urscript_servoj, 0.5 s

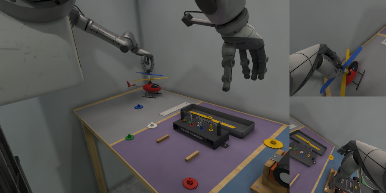R joints 57 72 -55 135 -129 82 -103, 483 -214 273, 0 0 -100, 100 0 0, 104, tips 9 -10 133, 25 112 135, 7 113 135, -11 113 131. L joints 63 80 -93 92 62 -23 45, 683 506 176, 0 0 -100, -100 9 0, 14, tips 16 -35 134, 26 -66 136, 7 -64 135, -11 -46 60. Torso joints 816. Base. Camera 37 -474 424, 49 80 -34, 83 -55 -12
servoj([1.0023, 1.2564, -0.9638, 2.3603, -2.2551, 1.4247, -1.8039]) # right
rq_move(0) # right
set_thumb([0.009, -0.010, 0.133]) # right
set_index([0.025, 0.112, 0.135]) # right
set_middle([0.007, 0.113, 0.135]) # right
set_ring([-0.011, 0.113, 0.131]) # right
servoj([1.1045, 1.3902, -1.6280, 1.6115, 1.0753, -0.4047, 0.7862]) # left
rq_move(221) # left
set_thumb([0.016, -0.035, 0.134]) # left
set_index([0.026, -0.066, 0.136]) # left
set_middle([0.007, -0.064, 0.135]) # left
set_ring([-0.011, -0.046, 0.060]) # left
set_torso([0.816])
set_base([0.000, 0.000, 0.0000])

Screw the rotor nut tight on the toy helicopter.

servoj([1.0066, 1.2587, -0.9595, 2.3616, -2.2472, 1.4276, -1.8052]) # right
servoj([0.9888, 1.3723, -1.4604, 1.6654, 0.8138, -0.6641, 1.2327]) # left
rq_move(192) # left
set_thumb([0.015, -0.030, 0.134]) # left
set_index([0.025, -0.072, 0.135]) # left
set_middle([0.007, -0.070, 0.134]) # left
set_ring([-0.011, -0.044, 0.066]) # left
set_torso([0.813])
set_base([0.000, 0.000, -0.0001])
